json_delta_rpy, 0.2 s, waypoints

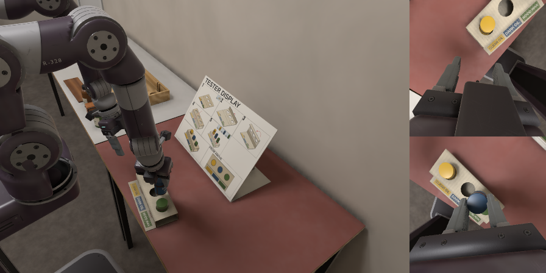R 341 -200 930, 27 17 -95, 56 -83 1, 36. L 353 -3 938, 11 -33 -94, -95 -30 -1, 64. Base. Camera -4 -692 1586, 58 53 -63, 70 -71 5

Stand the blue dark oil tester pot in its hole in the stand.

{"right": {"position": {"x": 2.2, "y": 31.8, "z": -18.9}, "rotation": {"roll": 0.7, "pitch": -0.1, "yaw": 5.5}, "grip": 0.00}, "left": {"position": {"x": 0.5, "y": 0.6, "z": -0.8}, "rotation": {"roll": 0.4, "pitch": 0.0, "yaw": 0.0}}, "base": {"forward": 0.1, "left": 0.0, "turn_left": 0.0}}
